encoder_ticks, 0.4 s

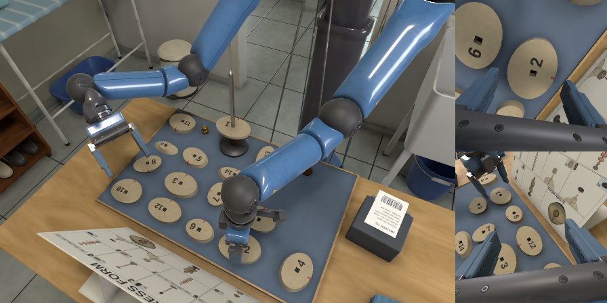R joints 30 37 74 60 -105 105, 643 -321 189, 35 76 -54, 91 -42 0, 93. L joints -20 46 53 1 -99 -52, 650 -1 63, 0 -2 -100, 96 30 0, 91. Torso joints 653. Base. Camera 930 159 821, -53 -33 -78, -48 88 -5
2385,2469,2892,2734,851,3248,93,1816,2572,2655,2059,925,1453,91,653,0,0,2048

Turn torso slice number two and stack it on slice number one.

2385,2470,2891,2735,851,3248,93,1812,2584,2622,2049,938,1408,91,653,0,0,2048
